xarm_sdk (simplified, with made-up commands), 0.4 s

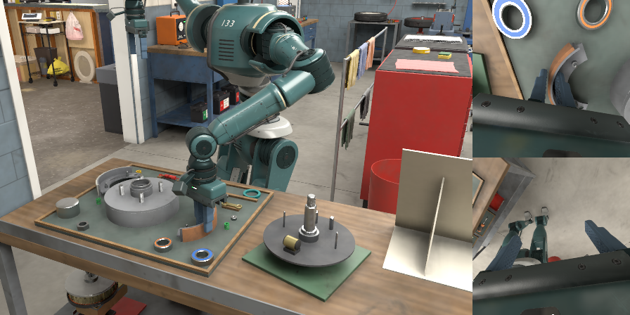R 302 -286 1188, 0 0 -100, 0 -100 0, 110. L 426 472 900, 0 1 -100, 27 -96 -1, 16. Base. Camera 810 1270 1444, -47 -79 -39, -86 51 0
right.set_servo_cartesian([302.0, -286.4, 1187.7, -180.0, 0.0, 0.0])
right.set_gripper_position(850)
left.set_servo_cartesian([426.0, 472.4, 900.5, -179.5, 0.0, 15.4])
left.set_gripper_position(124)
base.move(0.0, 0.0, 0.0)

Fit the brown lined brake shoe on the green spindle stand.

left.set_servo_cartesian([426.0, 472.2, 903.6, -179.5, 0.0, 15.4])
left.set_gripper_position(2)
